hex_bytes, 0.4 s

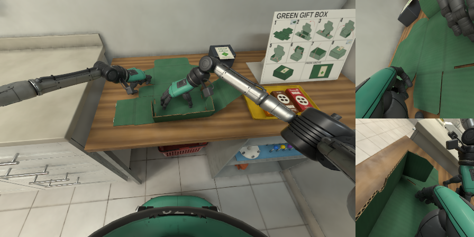R -3 465 393, -3 100 1, -100 -3 -6, 96, tips 15 -11 122, 21 105 124, 4 106 126, -13 107 122, -28 104 102. L -179 477 522, -6 97 24, -71 13 -70, 35, tips 15 -13 109, 15 -81 111, 6 -44 74, -10 -40 66, -22 -39 60. Base. Head 0 49. Camera 480, 0 82 58, 100 0 0

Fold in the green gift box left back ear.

8008008008008008000008008008008008008008008008008008008008008008008507CC7FC8008008009B07FE7F07F8800800800800800800800800800800800800800800800800800
